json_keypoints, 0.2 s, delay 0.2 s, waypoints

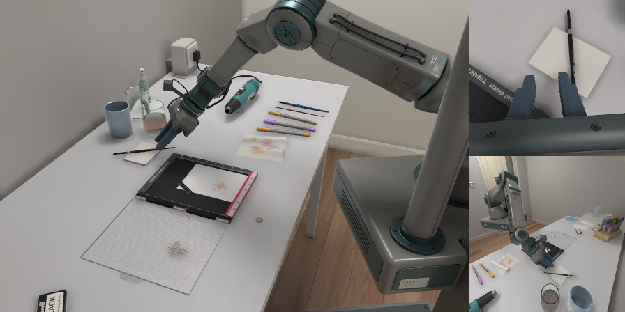R 420 628 815, -11 68 -72, 99 16 0, 25. Camera -556 511 1428, 82 -7 -57, -9 -100 0
{"arm": {"points": [433.5, 545.9, 901.5, 397.9, 624.0, 814.6, 442.7, 631.3, 814.7]}}

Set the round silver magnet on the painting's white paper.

{"arm": {"points": [363.5, 481.1, 919.6, 320.3, 557.3, 833.7, 370.5, 568.2, 833.5]}}
